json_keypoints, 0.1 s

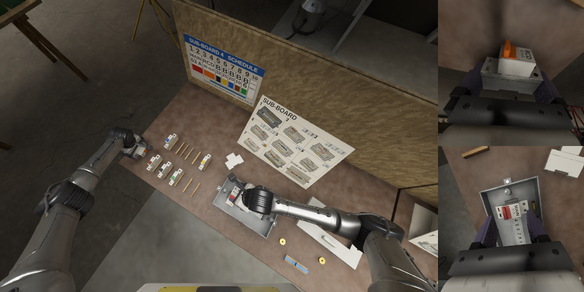R 286 -81 140, 20 33 -92, 82 -58 -3, 56. L 529 431 40, 4 8 -100, -91 42 0, 90. Base. Head 0 69. Camera 216 0 891, 36 0 -93, 0 -100 0
{"right": {"points": [262.0, -120.3, 250.3, 254.8, -58.9, 140.7, 316.7, -102.4, 138.4]}, "left": {"points": [524.7, 421.7, 159.4, 479.6, 454.5, 39.8, 579.4, 408.4, 40.0]}, "base": [0.0, 0.0, 0.000], "head": [0.001, 1.202]}

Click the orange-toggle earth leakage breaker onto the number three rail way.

{"right": {"points": [276.9, -112.3, 268.0, 268.1, -51.7, 158.1, 323.4, -103.1, 151.4]}, "left": {"points": [525.5, 423.2, 208.0, 487.1, 452.0, 88.2, 573.5, 412.6, 88.7]}, "base": [-0.2, 0.1, 0.000]}
